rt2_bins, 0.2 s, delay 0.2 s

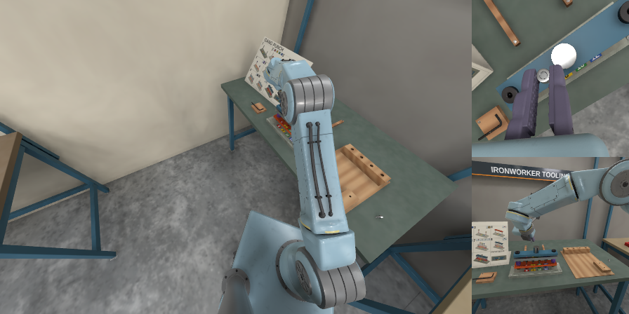R 695 175 214, 27 -57 -77, -91 -42 -1, 12. Camera 5 210 701, 51 20 -84, 36 -93 0

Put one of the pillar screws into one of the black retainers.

0 140 150 127 108 116 147 255
